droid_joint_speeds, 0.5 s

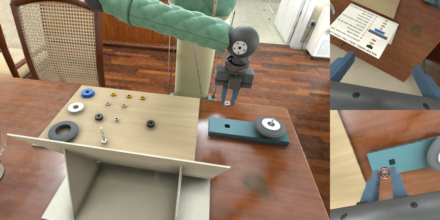R joints 83 21 -94 90 -97 83 -104, 799 50 121, -1 0 -100, 10 99 0, 21. L joints 93 31 -69 83 88 -86 53, 934 76 512, 30 -33 -90, 5 94 -33, 110. Torso joints 682. Camera 1414 -126 578, -77 -4 -64, -7 100 1

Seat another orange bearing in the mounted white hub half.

[0.01, -0.41, 0.03, -0.42, 0.04, 0.03, -0.01, 0.86, 0.00, 0.00, 0.00, 0.00, 0.00, 0.00, 0.00, 0.00, 0.000]
